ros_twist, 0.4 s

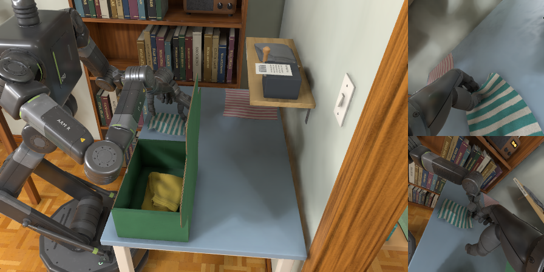R 367 33 953, 3 8 -100, 40 91 9, 65, tips 15 7 124, 21 87 125, 4 87 126, -13 87 121, -27 89 109. L 466 182 781, 2 0 -100, -99 15 -2, 1, tips 16 -41 123, 21 -57 125, 4 -57 124, -12 -53 122, -28 -56 109. Base. Camera 526 -984 1623, 1 78 -62, 100 0 1

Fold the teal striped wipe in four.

right_twist: {linear: {x: 0.000, y: 0.000, z: 0.000}, angular: {x: 0.00, y: 0.00, z: 0.00}}
right_gripper: {position: 0.066}
right_thumb: {thumb_x: 0.000, thumb_y: 0.000, thumb_z: 0.000}
right_index: {index_x: 0.000, index_y: 0.000, index_z: 0.000}
right_middle: {middle_x: 0.000, middle_y: 0.000, middle_z: 0.000}
right_ring: {ring_x: 0.000, ring_y: 0.000, ring_z: 0.000}
right_little: {little_x: 0.000, little_y: 0.000, little_z: 0.000}
left_twist: {linear: {x: -0.016, y: 0.003, z: 0.041}, angular: {x: -0.02, y: -0.10, z: 0.00}}
left_gripper: {position: 0.000}
left_thumb: {thumb_x: 0.000, thumb_y: 0.000, thumb_z: 0.000}
left_index: {index_x: 0.000, index_y: 0.000, index_z: 0.000}
left_middle: {middle_x: 0.000, middle_y: 0.000, middle_z: 0.000}
left_ring: {ring_x: 0.000, ring_y: 0.000, ring_z: 0.000}
left_little: {little_x: 0.000, little_y: 0.000, little_z: 0.000}
cmd_vel: {linear: {x: 0.000, y: 0.000}, angular: {z: 0.000}}
